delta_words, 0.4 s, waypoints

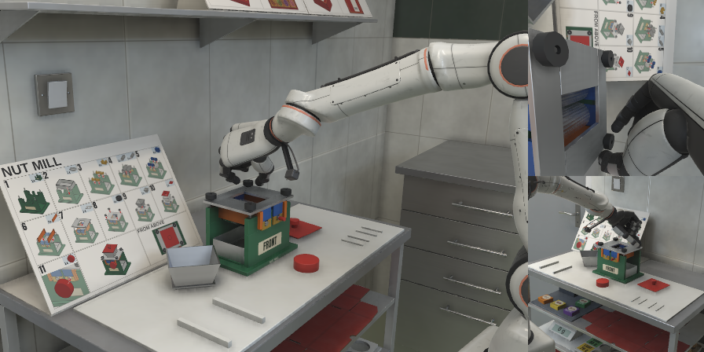R -34 360 1252, 8 69 72, -99 0 11, 19, tips 22 38 176, 21 95 178, 9 61 105, -14 57 94, -31 56 84. Base. Camera 530, 0 27 96, 100 -2 0

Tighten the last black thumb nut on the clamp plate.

R left 1 down 1 away 1 tipaway 0 close 4t499505501i500495500m500500500r500500500l500500500 B500500500
